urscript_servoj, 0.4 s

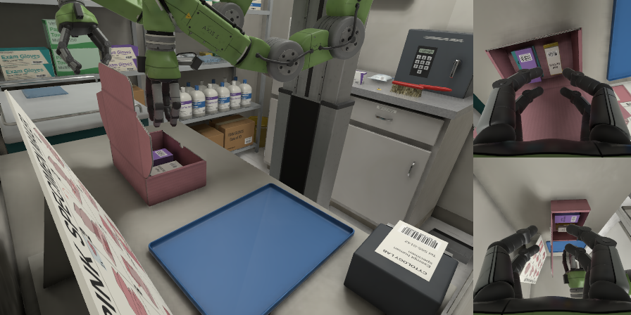R joints 12 29 51 36 142 160 -66, 620 -188 1130, 1 48 -87, -100 2 0, 44, tips 18 -30 146, 18 30 146, -18 30 147, -18 -31 146. L joints -18 9 50 61 104 165 18, 544 54 1048, 4 0 -100, 24 97 1, 29, tips 18 23 145, 18 -22 145, -18 -22 145, -18 22 145. Torso joints 809. Base. Camera 823 639 1279, -58 -67 -46, -77 64 5
servoj([0.2046, 0.5091, 0.8825, 0.6215, 2.4786, 2.7865, -1.1560]) # right
rq_move(166) # right
set_thumb([0.018, -0.030, 0.146]) # right
set_index([0.018, 0.030, 0.146]) # right
set_middle([-0.018, 0.030, 0.147]) # right
set_ring([-0.018, -0.031, 0.146]) # right
servoj([-0.3092, 0.1640, 0.8781, 1.0656, 1.8073, 2.8821, 0.3131]) # left
rq_move(196) # left
set_thumb([0.018, 0.023, 0.145]) # left
set_index([0.018, -0.022, 0.145]) # left
set_middle([-0.018, -0.022, 0.145]) # left
set_ring([-0.018, 0.022, 0.145]) # left
set_torso([0.809])
set_base([0.000, 0.000, 0.0000])

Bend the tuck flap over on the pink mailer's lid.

servoj([0.2044, 0.5106, 0.8789, 0.6238, 2.4806, 2.7839, -1.1534]) # right
set_ring([-0.018, -0.030, 0.146]) # right
servoj([-0.3429, 0.1027, 1.3074, 0.7350, 1.8009, 2.8593, -0.0500]) # left
rq_move(182) # left
set_thumb([0.018, 0.026, 0.147]) # left
set_index([0.018, -0.026, 0.147]) # left
set_middle([-0.018, -0.026, 0.147]) # left
set_ring([-0.018, 0.026, 0.147]) # left
set_base([0.000, 0.000, 0.0002])
